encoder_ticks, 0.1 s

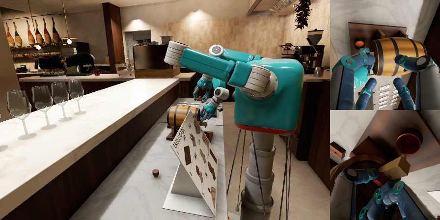R joints 111 21 -121 128 -135 62 -131, 364 -63 132, 53 8 -85, -17 99 -2, 30, tips 0 -22 121, -17 0 79, 0 21 124, 10 0 102. L joints 106 37 -80 125 83 -80 -5, 350 25 298, 36 -10 -93, 45 89 8, 46, tips 0 29 123, 30 0 123, 0 -29 123, -29 0 123. Torso joints 505. Base. Camera -48 1062 555, 50 -82 -28, -86 -51 -4
3313,2282,672,3504,509,2748,556,30,0,-22,121,-17,0,79,0,21,124,10,0,102,3253,2467,1140,3474,2990,1143,1995,46,0,29,123,30,0,123,0,-29,123,-29,0,123,505,0,0,2048

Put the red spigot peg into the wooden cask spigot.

3310,2280,671,3503,506,2749,558,15,0,-16,119,-17,0,80,0,12,120,13,0,98,3253,2466,1140,3474,2990,1143,1995,46,0,30,123,30,0,123,0,-30,123,-30,0,123,505,0,0,2048
